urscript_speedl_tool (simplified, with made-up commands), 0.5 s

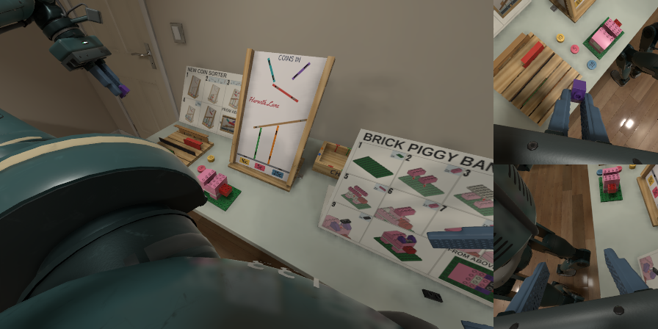R 214 195 41, -67 69 27, 37 0 93, 73. L -363 162 484, 44 90 -3, -2 -2 -100, 14. Base. Head 45 43. Camera 483, 0 68 73, 100 0 0

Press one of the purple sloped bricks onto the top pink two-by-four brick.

right: speedl(in_tool([0.000, 0.000, 0.000, 0.00, 0.00, 0.00]), a=5)
right: rq_move(87)
left: speedl(in_tool([0.000, 0.000, 0.000, 0.00, 0.00, 0.00]), a=5)
left: rq_move(255)
set_base([0.017, -0.156, 0.355])
set_head([0.00, 0.00])
